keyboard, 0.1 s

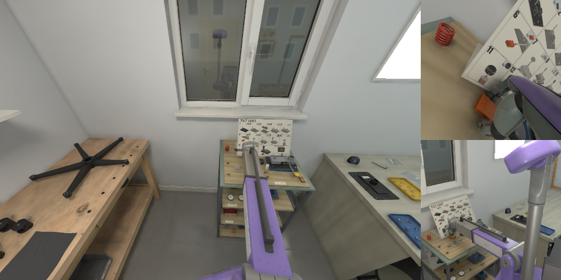R 297 771 804, 12 99 -5, 37 0 93, 46, tips 15 17 122, 23 78 123, 7 78 123, -8 31 78, -18 33 70. Base. Camera 798, 0 59 81, 100 0 0

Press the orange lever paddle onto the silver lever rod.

> x4 thumb 0 4 0 index 0 -4 0 middle 0 -3 -1
